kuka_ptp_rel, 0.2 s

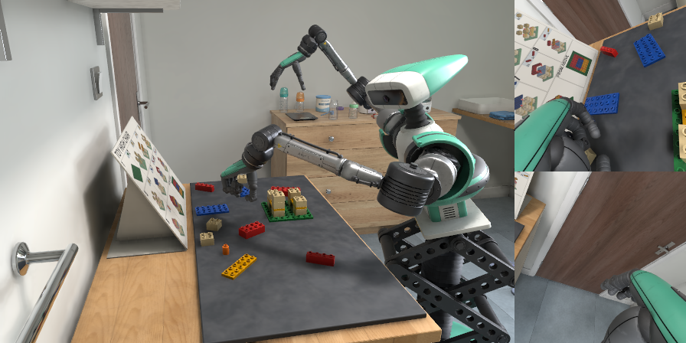R joints 142 54 -76 87 -92 102 -148, 541 -278 312, 0 -1 -100, 100 0 0, 96, tips 15 -12 123, 21 106 124, 4 106 125, -13 107 122, -28 104 102. L joints 127 69 -96 92 103 -66 -11, 605 318 80, 0 1 -100, -84 55 1, 12, tips 17 -28 106, 18 -66 108, 6 -44 73, -10 -39 64, -22 -40 56. Torso joints 121. Base. Camera 391 1316 513, 16 -93 -32, -99 -17 -1

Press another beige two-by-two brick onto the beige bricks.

L: PTP_REL {A1 0.94, A2 -3.65, A3 -4.71, A4 -5.65, A5 -5.63, A6 4.02, A7 11.27}
L: GRIP(12.0)
L: SET_ring({ring_x 0.1, ring_y -0.9, ring_z 1.3})
L: SET_little({little_x 0.6, little_y 0.3, little_z 1.1})
